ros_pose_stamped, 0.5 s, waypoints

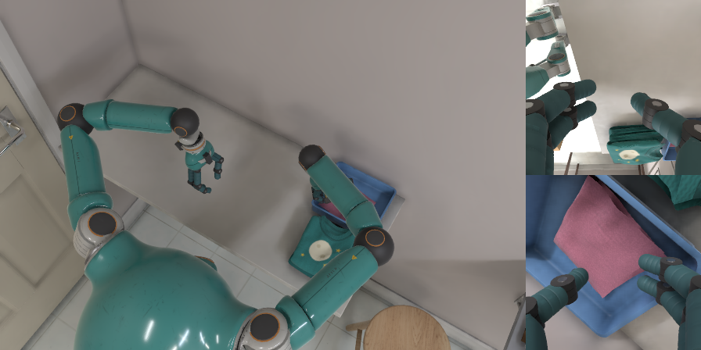R 603 -157 870, 24 -30 -92, -56 73 -39, 47, tips 0 -33 145, 12 31 146, -12 31 147. L 399 148 970, -3 -27 -96, 99 -13 0, 32, tips 0 25 145, 12 -24 147, -12 -24 147. Base. Camera -177 -369 2280, 44 26 -86, 52 -85 1
right_pose: {position: {x: 0.6031, y: -0.1570, z: 0.8695}, orientation: {x: -0.318, y: 0.927, z: -0.186, w: 0.066}}
right_gripper: {position: 0.0466}
right_thumb: {thumb_x: 0.0000, thumb_y: -0.0326, thumb_z: 0.1452}
right_index: {index_x: 0.0115, index_y: 0.0315, index_z: 0.1465}
right_middle: {middle_x: -0.0115, middle_y: 0.0308, middle_z: 0.1468}
left_pose: {position: {x: 0.3990, y: 0.1478, z: 0.9703}, orientation: {x: 0.746, y: 0.652, z: -0.101, w: 0.090}}
left_gripper: {position: 0.0324}
left_thumb: {thumb_x: 0.0000, thumb_y: 0.0255, thumb_z: 0.1453}
left_index: {index_x: 0.0115, index_y: -0.0241, index_z: 0.1466}
left_middle: {middle_x: -0.0115, middle_y: -0.0239, middle_z: 0.1469}
base: {forward: 0.0000, left: 0.0000, turn_left: 0.000}

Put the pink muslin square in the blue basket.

right_pose: {position: {x: 0.6014, y: -0.1490, z: 0.8787}, orientation: {x: -0.312, y: 0.936, z: -0.153, w: 0.052}}
right_gripper: {position: 0.0464}
right_thumb: {thumb_x: 0.0000, thumb_y: -0.0329, thumb_z: 0.1452}
right_index: {index_x: 0.0115, index_y: 0.0316, index_z: 0.1465}
right_middle: {middle_x: -0.0115, middle_y: 0.0314, middle_z: 0.1470}
left_pose: {position: {x: 0.3989, y: 0.1478, z: 0.9703}, orientation: {x: 0.747, y: 0.651, z: -0.102, w: 0.089}}
left_gripper: {position: 0.0320}
left_thumb: {thumb_x: 0.0000, thumb_y: 0.0257, thumb_z: 0.1455}
left_index: {index_x: 0.0115, index_y: -0.0240, index_z: 0.1467}
left_middle: {middle_x: -0.0115, middle_y: -0.0243, middle_z: 0.1470}
